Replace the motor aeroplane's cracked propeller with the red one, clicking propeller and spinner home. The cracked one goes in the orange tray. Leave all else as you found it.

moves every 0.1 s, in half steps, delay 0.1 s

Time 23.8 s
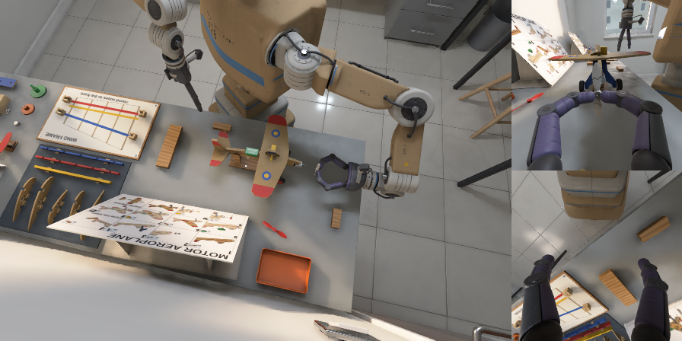C570 R440696391500600500560500420126t500426646i500574647e409618433 L546702320403510522522505597006t500513630i500490631e594646345

L496482398459512453500i500508495
L481482393457516449500
L470482390457516446500i500507496
L460486398458516447500t500496497
L453490402459518446500
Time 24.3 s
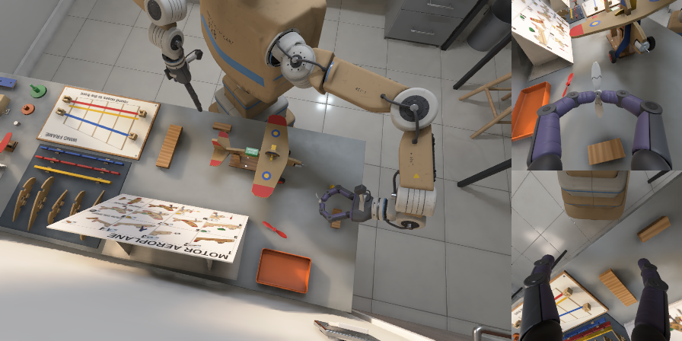C570 R440696391500600500560500420126t500426646i500574647e409618433 L543700292422559521543525587005t500513630i500491630e582631332

L446492408461520447500
L442494415463522451500
L439496422467522453500
L441498431470520455500
L439500430472522456500
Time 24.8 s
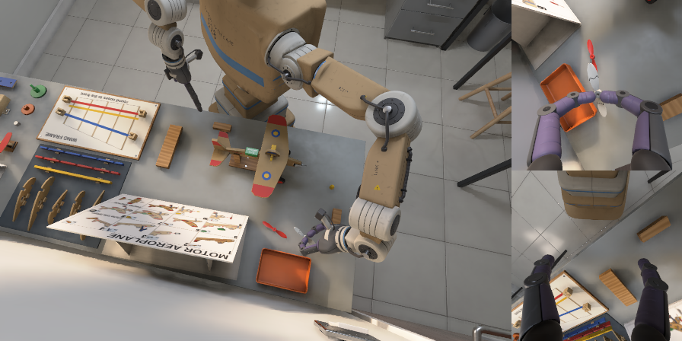C570 R440696391500600500560500420126t500426646i500574647e409618433 L530701268462592510571523566005t500513629i500491630e559619319

L434506426471526454500
L437514436476524457500t500496498
L452522457484518470500
L471526475490510483500
L490522490493504493500
